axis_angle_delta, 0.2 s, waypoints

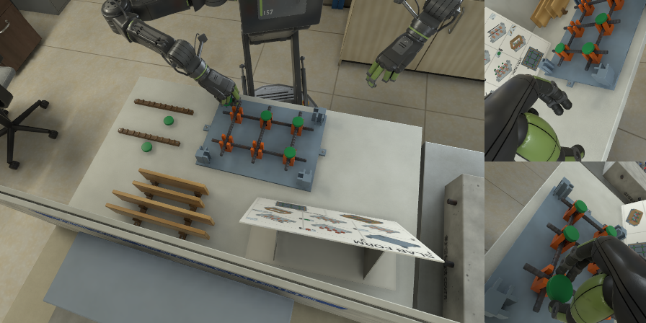R 352 -221 108, 0 0 -100, 40 92 0, 31, tips 15 23 124, 24 69 126, 6 69 125, -10 42 56, -22 41 51. L 404 255 192, 1 1 -100, -49 87 0, 49, tips 15 -15 124, 24 -79 125, 6 -78 125, -10 -40 66, -22 -40 60. Base. Camera 995 -144 916, -45 -5 -89, 8 99 -9

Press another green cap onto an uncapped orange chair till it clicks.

right position: 1.4 2.4 -1.2; rotation: 0.05 -0.04 1.00 2.2; gripper: 1.6; thumb: 0.2 1.7 -0.4; index: -0.1 -1.0 -0.3; middle: 0.0 -0.6 -0.2; ring: 0.0 0.1 -0.1; little: 0.0 0.0 0.0
left position: 0.1 0.0 0.0; rotation: -0.81 0.59 0.01 0.1; gripper: 4.9; thumb: 0.0 0.0 0.0; middle: 0.0 0.0 0.0; ring: 0.0 0.0 0.0; little: 0.0 0.0 0.0
base: 0.0 0.0 0.0
